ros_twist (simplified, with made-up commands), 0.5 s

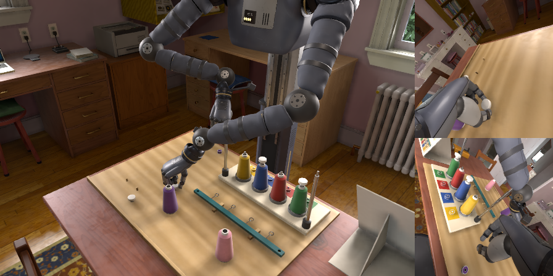R 221 -45 126, 0 0 -100, 86 52 0, 0, tips 15 35 124, 16 59 125, 6 43 74, -10 40 66, -21 39 59. L 474 -67 29, 0 1 -100, -69 73 1, 9, tips 15 -30 124, 15 -65 125, 7 -43 71, -10 -40 63, -21 -39 57. Base. Camera 1048 582 746, -65 -56 -52, -65 76 -1

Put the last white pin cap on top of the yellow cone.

right_twist: {linear: {x: 0.014, y: -0.005, z: -0.002}, angular: {x: 0.00, y: 0.00, z: 0.00}}
right_gripper: {position: 0.017}
right_thumb: {thumb_x: 0.000, thumb_y: -0.029, thumb_z: -0.001}
right_index: {index_x: -0.002, index_y: 0.026, index_z: -0.001}
right_middle: {middle_x: 0.000, middle_y: 0.000, middle_z: 0.000}
right_ring: {ring_x: 0.000, ring_y: 0.000, ring_z: 0.000}
right_little: {little_x: 0.000, little_y: 0.000, little_z: 0.000}
left_twist: {linear: {x: -0.007, y: 0.013, z: 0.064}, angular: {x: 0.00, y: 0.00, z: 0.00}}
left_gripper: {position: 0.000}
left_thumb: {thumb_x: 0.002, thumb_y: 0.000, thumb_z: -0.001}
left_index: {index_x: 0.000, index_y: 0.000, index_z: 0.000}
left_middle: {middle_x: 0.000, middle_y: 0.000, middle_z: -0.008}
left_ring: {ring_x: 0.000, ring_y: 0.000, ring_z: -0.008}
left_little: {little_x: -0.001, little_y: -0.002, little_z: -0.007}
cmd_vel: {linear: {x: 0.000, y: 0.000}, angular: {z: 0.000}}
